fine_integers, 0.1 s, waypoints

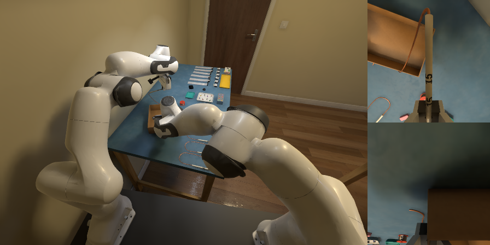R 581 204 851, 36 10 -93, -27 96 0, 3. L 808 294 984, -5 7 -100, 82 57 0, 7. Camera -83 12 1519, 71 11 -69, 15 -99 0
58051,20394,85127,-3786,27333,722,265,80773,29413,98391,-14147,-27186,-651,673

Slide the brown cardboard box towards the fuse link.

58023,20316,85114,-3821,27315,800,1964,80818,29378,98459,-14136,-27127,-611,47
